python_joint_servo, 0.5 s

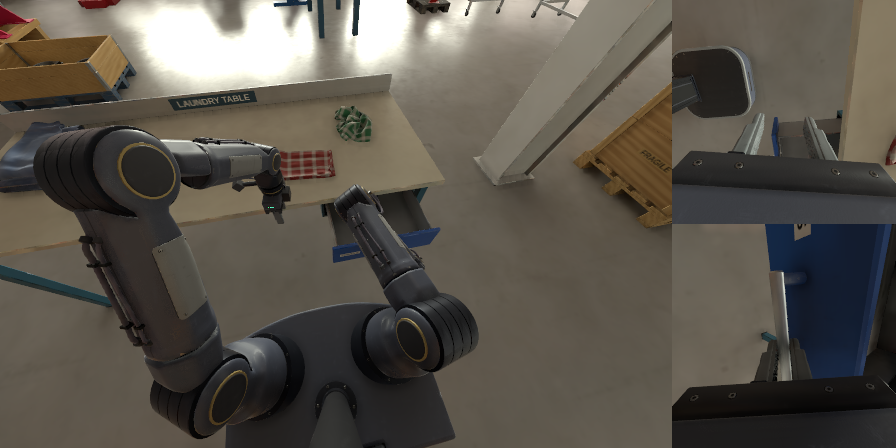R joints -8 100 -52 115 -18 -72 -54, 399 -314 682, 60 1 -80, 80 0 60, 14. L joints -27 43 -11 92 -14 53 108, 490 75 976, 0 0 -100, 99 -17 0, 49. Torso joints 571. Base. Head -12 57. Camera 43 -14 1571, 52 -11 -84, -20 -98 0
right.servo_j([-0.137, 1.738, -0.906, 2.013, -0.316, -1.249, -0.935])
right.gripper.move(0.014)
left.servo_j([-0.468, 0.750, -0.199, 1.607, -0.253, 0.922, 1.879])
left.gripper.move(0.049)
torso.move(0.571)
base.move(0.000, 0.000, 0.000)
head.move(-0.202, 1.002)

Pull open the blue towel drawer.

right.servo_j([-0.117, 1.759, -0.903, 2.062, -0.311, -1.303, -0.964])
right.gripper.move(0.000)
